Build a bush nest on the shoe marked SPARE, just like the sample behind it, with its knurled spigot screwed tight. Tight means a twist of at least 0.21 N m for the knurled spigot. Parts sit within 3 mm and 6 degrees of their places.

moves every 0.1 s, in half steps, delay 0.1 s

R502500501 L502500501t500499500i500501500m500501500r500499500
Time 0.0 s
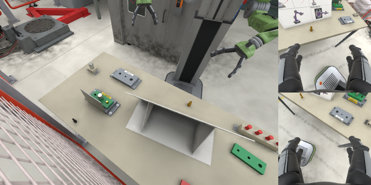C554 R507606462506583444400503493126t518426647i518574647m482574647r482426647e577572487 L610622383428566479453476585126t518574647i518426647m482426647r482574647e678589469

R489500499 L493500492t500494500i500506500m500506500r500494500
R472502493 L481504476t500488500i500512500m500512500r500488500
R458508493502500501500 L470508460493506496500t500489500i500512500m500512500r500488500
R454518492504502505500 L462514453481516489500t500491500i500511500m500511500r500489500
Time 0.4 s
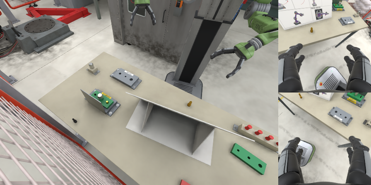C554 R500608461506583445400503493126t518426647i518574647m482574647r482426647e572573488 L606623378429567479456480587107t518562647i518439647m482439647r482561647e677590464

R455526495512504511500 L458516456462530481500t500494500i500511500m500511500r500489500
R455534498520504518500 L461516460448542473500t500495500i500511500m500511500r500489500
R461540501529506526500 L467516465441550470500t500495500i500511500m500511500r500489500
R461546504535508531500 L469516469439554466500t500493500i500511500m500511500r500489500
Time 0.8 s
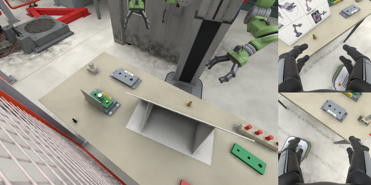C554 R492615461496590456400493495126t518426647i518574647m482574647r482426647e569578487 L598626370434571476480515597089t518555647i518450647m482450647r482550647e673592454

R461552504542510535500 L471516474440556464500t500492500i500511500m500511500r500489500
R460560505547512540500 L471514474443558463500t500491500i500512500m500512500r500488500
R460562505544510541500 L471514474444560462500t500491500i500512500m500512500r500488500
R463558505537508537500 L470514476446560461500t500491500i500512500m500512500r500488500
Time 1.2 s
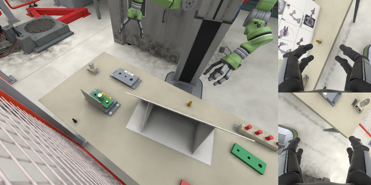C554 R482627463471595486405470496126t518426647i518574647m482574647r482426647e575584486 L592630364442576470528552580065t518545647i518464647m482464647r482536647e669593447

R468548505528506527500 L472514477447560459500t500492500i500512500m500512500r500488500
R475538504521504521500 L472514477450560458500t500489500i500506500m500506500r500494500
R486522504511504513500 L472514477451562457500t500488500i500506500m500506500r500494500
R496508503 L472514477454564456500t500488500
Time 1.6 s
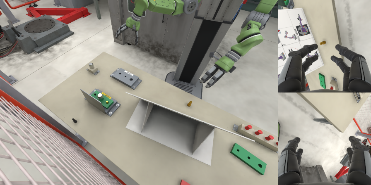C554 R476636463457590502410457494126t518426647i518574647m482574647r482426647e576587485 L585634358453581464576557529039t518530647i518475647m482475647r482525647e663593441

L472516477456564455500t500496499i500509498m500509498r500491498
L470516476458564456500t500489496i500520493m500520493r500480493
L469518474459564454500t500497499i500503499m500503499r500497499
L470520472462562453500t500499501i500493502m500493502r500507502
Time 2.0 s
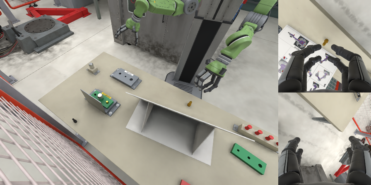C554 R476636464456590502410457494126t518426647i518574647m482574647r482426647e576587485 L579638353461583460592534482017t518521645i518488643m482488643r482512643e656591435

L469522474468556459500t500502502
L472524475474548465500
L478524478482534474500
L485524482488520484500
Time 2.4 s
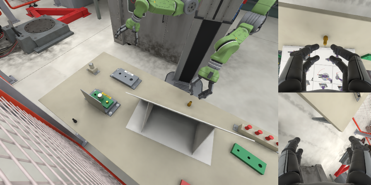C554 R476636464456590502410457494126t518426647i518574647m482574647r482426647e577587486 L573643347468584456584504447030t518523647i518477647m482477647r482523647e648589429

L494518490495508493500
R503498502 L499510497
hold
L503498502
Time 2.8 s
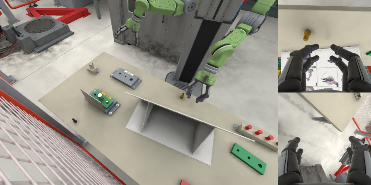C554 R476636464456590502410457494126t518426647i518574647m482574647r482426647e577587486 L572646346470584455582500443030t518523647i518477647m482477647r482523647e646588427

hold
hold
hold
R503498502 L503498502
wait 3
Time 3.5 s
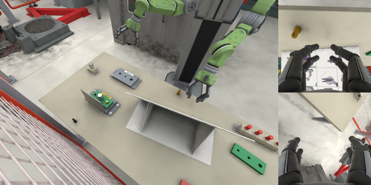C554 R476636464456590502410457494126t518426647i518574647m482574647r482426647e577587486 L572646346470584455583500444030t518523647i518477647m482477647r482523647e646588428

L497484510500502500500
L490474517500506500500
L485470526500508500500
L485476531500508500500
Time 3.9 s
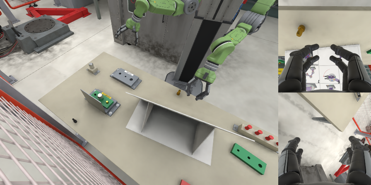C554 R476636464456590502410457494126t518426647i518574647m482574647r482426647e577587486 L570642349468584456581500441030t518523647i518477647m482477647r482523647e647588429

L480482535500508500500
L479490538500510500500
L478498540502512501500
L479504538502512501500
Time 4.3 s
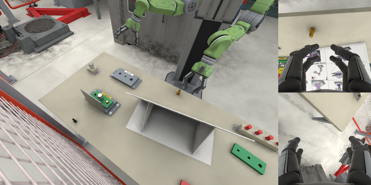C554 R476636464456590502410457494126t518426647i518574647m482574647r482426647e577587486 L565640357465584459576500435030t518523647i518477647m482477647r482523647e647588432

L480512535500510500500
L482520531500508500500
L487524527499508502500
L491524520
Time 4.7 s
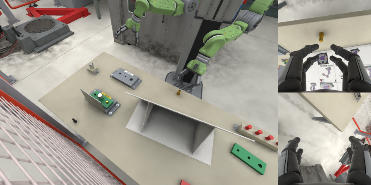C554 R476636464456590502410457494126t518426647i518574647m482574647r482426647e577587486 L561644364462584461572500430030t518523647i518477647m482477647r482523647e646589434

L495516513
hold
hold
hold
L499508497500502500500t500499500i500501500m500501500r500499500
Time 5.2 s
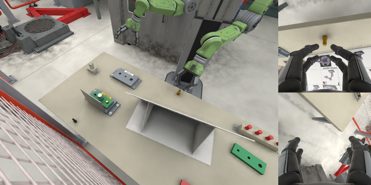C554 R476636464456590502410457494126t518426647i518574647m482574647r482426647e577587486 L560646364462584461571500430030t518523647i518477647m482477647r482523647e646590434

L493520492t500495499i500507498m500507498r500493498
L489530487t500498500i500502500m500502500r500498500
L489532487t500497499i500505499m500505499r500495499
L491528488502500501500t500492497i500512496m500512496r500488496
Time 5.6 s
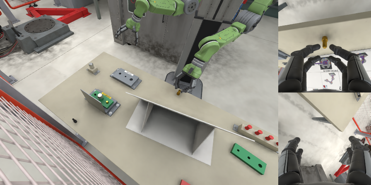C554 R476636464456590502410457494126t518426647i518574647m482574647r482426647e577587486 L557652362462584462571500429021t518519646i518482646m482482646r482518646e643588432

L493520492t500496501i500503501m500503501r500497501
L497510496500500500500i500501502m500501502r500499502
Lt500505501i500495502m500500502r500500502
Lt500504500m500504500r500496500
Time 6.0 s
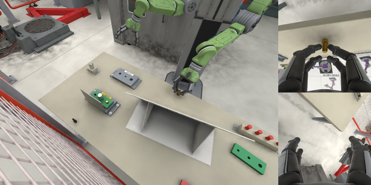C554 R476636464456590502410457494126t518426647i518574647m482574647r482426647e577587486 L556654361462584462571500429018t518518646i518484647m482486646r482514646e641588430

Lm500505500r500495500
Lm500504500r500496500
Lm500504500r500496500
Lm500505500r500495500
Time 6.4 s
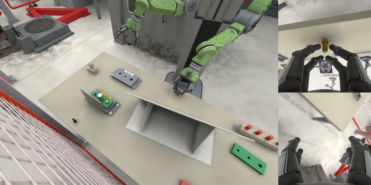C554 R476636464456590502410457494126t518426647i518574647m482574647r482426647e577587486 L556654361462584462571500429021t518519646i518482646m482491646r482509646e641588430

Lm500505500r500495500
L503498502500498500500t500498500i500503500m500503499r500497499
Lt500491497i500513496m500511494r500489494
L502498501500500500500t500496500i500504500m500503499r500497499
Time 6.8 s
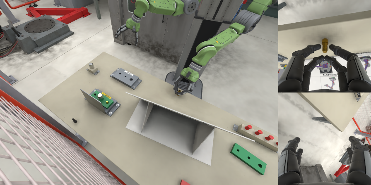C554 R476636464456590502410457494126t518426647i518574647m482574647r482426647e577587486 L556654361462584462571500430014t518516646i518486646m482494646r482506646e641588430

Lt500497501i500503501
Lt500499500i500503499m500505498r500495498
L503496502t500493497i500513495m500514493r500486493
L504480505t500487494i500520490m500522488r500478488
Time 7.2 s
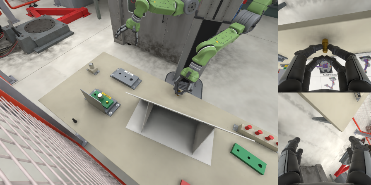C554 R476636464456590502410457494126t518426647i518574647m482574647r482426647e577587486 L556654361462584462571500430009t518514646i518489646m482494646r482506646e641588430

L508464507t500487494m500522488r500478488
L517458519t500485494i500519491m500523488r500477488
L532464536
L548468557
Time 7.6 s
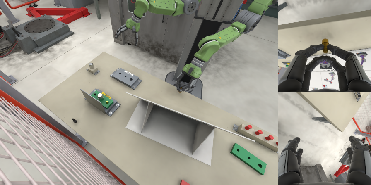C554 R476636464456590502410457494126t518426647i518574647m482574647r482426647e577587486 L561646366462584462571500430007t518513646i518490645m482495646r482505646e646589434

L562472574i500519490
L573474587
L578474594
L580476595e590514564
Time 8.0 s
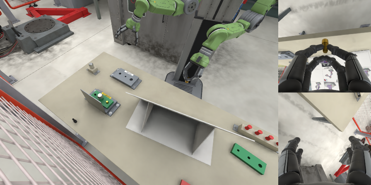C554 R476636464456590502410457494126t518426647i518574647m482574647r482426647e577587486 L576640384462584462571500430007t518513646i518490645m482495646r482505646e662594447

Re500494500 L577478591e590510557
R502498501 L570480583
L561482571
L547486556
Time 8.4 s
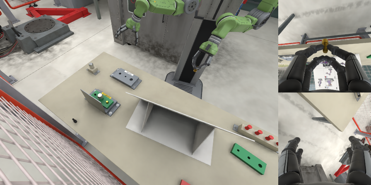C554 R476635464456590502410456494126t518426647i518574647m482574647r482426647e577587486 L588637398462584462571500430007t518513646i518490645m482495646r482505646e680594457

L535490540
L520494522
hold
hold
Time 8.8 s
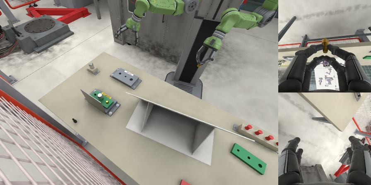C554 R476635464456590502410456494126t518426647i518574647m482574647r482426647e577587486 L593635404462584462571500430007t518513646i518490645m482495646r482505646e686593459

hold
hold
hold
B504498497
B511494492
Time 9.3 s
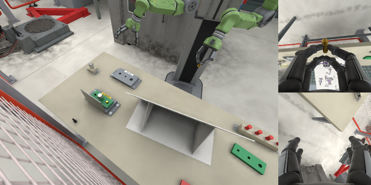C554 R476636464456590502410456494126t518426647i518574647m482574647r482426647e576587485 L592635404462584462571500430007t518513646i518490645m482495646r482505646e685593459

B520488486
B528483481
B536479475
B542475470
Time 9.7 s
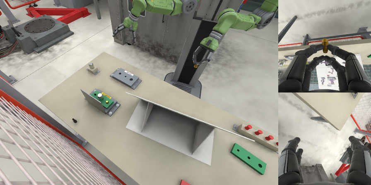C554 R466635465456590504410456499126t518426647i518574647m482574647r482426647e567587480 L579635398460584464567500426007t518513646i518490645m482495646r482505646e674593448

B548471466
B552467463
L499500502 B556465459
B559464457
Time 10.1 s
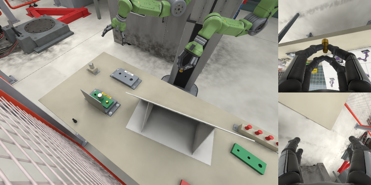C554 R447635466457590508410456507126t518426647i518574647m482574647r482426647e547587472 L554635390457584468560500420007t518513646i518490645m482495646r482505646e650593429

B562462456
B562462456
B561462456
B559463457
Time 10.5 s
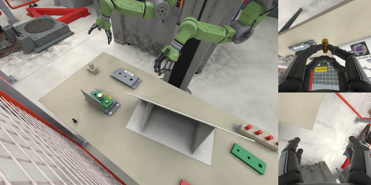C554 R422635472458590514412456519126t518426647i518574647m482574647r482426647e521587465 L517636383453584474550500413007t518513646i518490645m482495646r482505646e618593409

B556465459
B553467462
B548471466
B543474470
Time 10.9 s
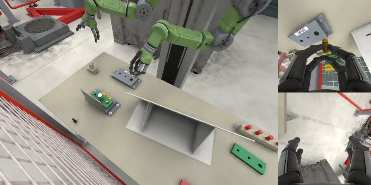C554 R397636481461590519415457530126t518426647i518574647m482574647r482426647e499587462 L481636381451585480538500408007t518513646i518490645m482495646r482505646e589593395

B536479474
B529483479
B521488485
B512493491
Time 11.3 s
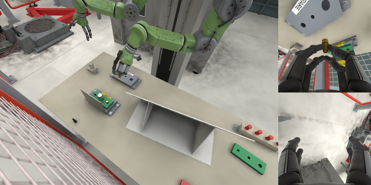C554 R385636487462590521417457535126t518426647i518574647m482574647r482426647e486587461 L463636381449585483532500405007t518513646i518490645m482495646r482505646e572593389

hold
hold
hold
hold
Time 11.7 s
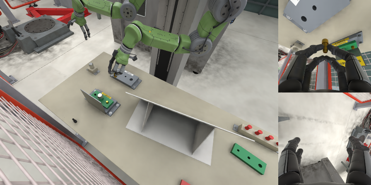C554 R386635488462590521417456536126t518426647i518574647m482574647r482426647e485587461 L462635381449584483532500405007t518513646i518490645m482495646r482505646e570593389

Lt500486493i500518491
hold
hold
hold
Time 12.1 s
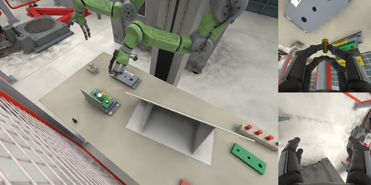C554 R385636487462590521417457535126t518426647i518574647m482574647r482426647e485587461 L462636381449584483532500405007t518512646i518490645m482495646r482505646e570593389

hold
L522502505500496500500
L541506509500490500500
L556510515500482500500
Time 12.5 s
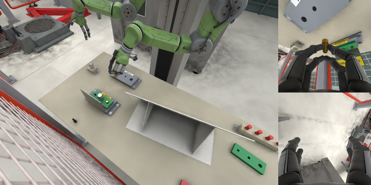C554 R385636487462590521417456535126t518426647i518574647m482574647r482426647e485587461 L465636382450585482535500406007t518512646i518490645m482495646r482505646e573593388

L562512516500474500500
L562516516500472500500
L558516514500474500500
L550518512500480500500
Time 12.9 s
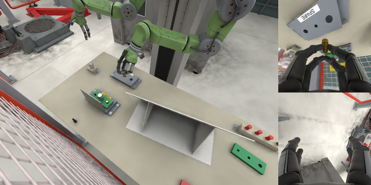C554 R385635487462590521417456536126t518426647i518574647m482574647r482426647e485587461 L476639385453584474549500413007t518512646i518490645m482495646r482505646e581591383

L540520511499484502500
L526528507499490502500
L516532504500494500500
L508522502
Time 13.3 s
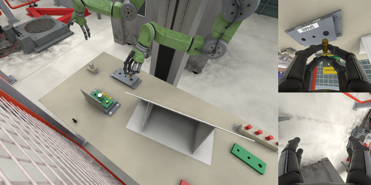C554 R385635487462590521417456535126t518426647i518574647m482574647r482426647e485587461 L484645386456584468558500419007t518512646i518490645m482495646r482505646e583590379

hold
hold
hold
L501500498
L501506498
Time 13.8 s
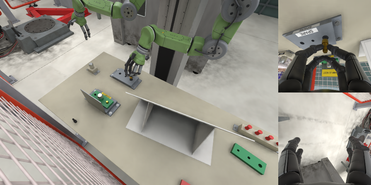C554 R385635487462590521417456535126t518426647i518574647m482574647r482426647e485587461 L484646386456584468559500419007t518512646i518490645m482495646r482505646e584590379

L501510498
L501510498
L501510498
L502510501
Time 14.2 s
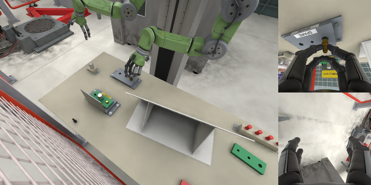C554 R385635487462590521417456535126t518426647i518574647m482574647r482426647e485587461 L484648386456584468559500419007t518512646i518490645m482495646r482505646e583590379

L502510501
L502510501
L500510500
L500510500
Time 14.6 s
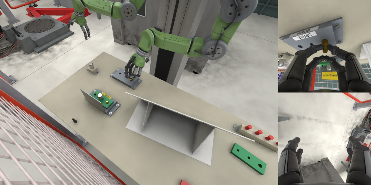C554 R385635487462590521417456535126t518426647i518574647m482574647r482426647e485587461 L484651386456584468559500419007t518512646i518490645m482495646r482505646e583591379

L502510501
L503510499
L503508499
hold
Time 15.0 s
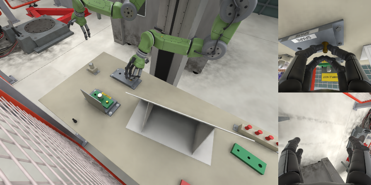C554 R385635488462590521417456536126t518426647i518574647m482574647r482426647e485587461 L484652386456584468559500419007t518512645i518490645m482495646r482505646e583591379

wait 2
Lt500493497i500510496m500512494r500488494
Lt500501500i500501500m500501500r500499500
Li500499500m500499500r500501500
Lt500501500i500499500m500499500r500501500
Lt500502500i500498500m500498500r500502500
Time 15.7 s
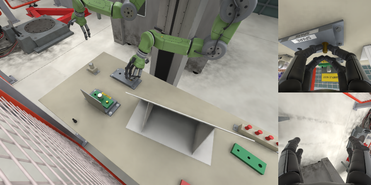C554 R385635488462590521417456536126t518426647i518574647m482574647r482426647e485587461 L484653386456584469559500419010t518514646i518488646m482493647r482507647e583591379

Lt500503500i500498500
L500500500t500509500i500491500m500488499r500512499
Lt500508501i500490501m500486500r500514500
Lt500505501i500493501m500488500r500512500
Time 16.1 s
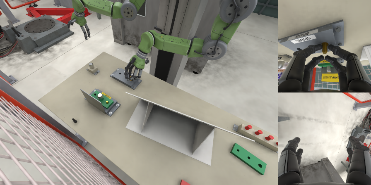C554 R385635487462590521417456535126t518426647i518574647m482574647r482426647e485587461 L484653386456584468559500419022t518520646i518482646m482487646r482513646e583591379

hold
L503490502t500498500i500500501m500499500r500501500
L507474504
L503460499500502500500i500501500
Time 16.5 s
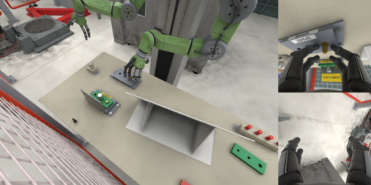C554 R385635487462590521417456535126t518426647i518574647m482574647r482426647e485587461 L484651387456584469559500419028t518522647i518478647m482478647r482521647e584590379

L490452485500504500500
L471450466501506498500
L451450448501510498500
L439450434499514497500
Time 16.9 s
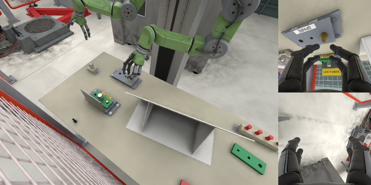C554 R385635487462590521417456535126t518426647i518574647m482574647r482426647e485587461 L481642382456585471556500417026t518521646i518479647m482479647r482521647e583590384

L430450424499516497500
L426450420501520498500
L424448419500522500500
L424450419500524500500
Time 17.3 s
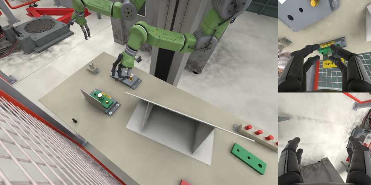C554 R385636488462590521417456536126t518426647i518574647m482574647r482426647e485587461 L464630365453586478542500409026t518521646i518479647m482479647r482521647e567592391

L426452420500524500500
L424456419500524500500
L422462418499524502500
L422470418499524502500
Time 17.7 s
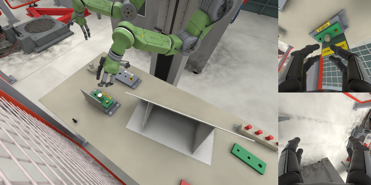C554 R385636487462590521417456535126t518426647i518574647m482574647r482426647e485587461 L449622350450586486528501404026t518521646i518479647m482479647r482521647e546591385

L422476418499524502500
L425486421499524502500
L433500428498520503500
L446518438498516503500
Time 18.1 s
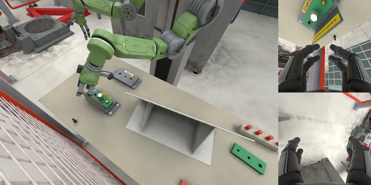C554 R385636487462590521417456535126t518426647i518574647m482574647r482426647e485587461 L432619333448585495510501401026t518521646i518479647m482479647r482521647e528586372

L457534446498514503500
L468554455498514503500
L478572462498514503500
L484584471498512503500
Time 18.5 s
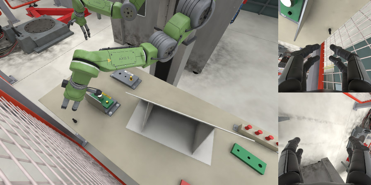C554 R385636487462590521417456535126t518426647i518574647m482574647r482426647e485587461 L423627322446584501499500400026t518521646i518479647m482479647r482521647e520582364

L486584476500510504500
L484574487499506502500
L482556495499502502500
L487536502
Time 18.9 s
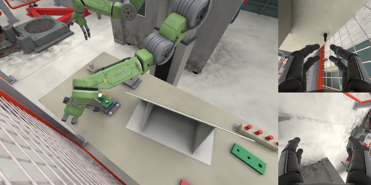C554 R385636487462590521417456535126t518426647i518574647m482574647r482426647e485587461 L418644317445583505492500400026t518521646i518479647m482479647r482521647e515580359

L495518504
hold
hold
hold
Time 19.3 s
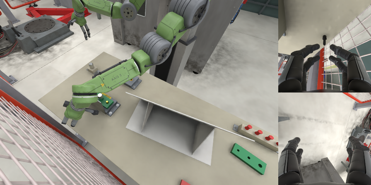C554 R385636487462590521417456535126t518426647i518574647m482574647r482426647e485587461 L417646317445583504492500400026t518521646i518479647m482479647r482521647e514580359

hold
hold
L501500503
hold
hold
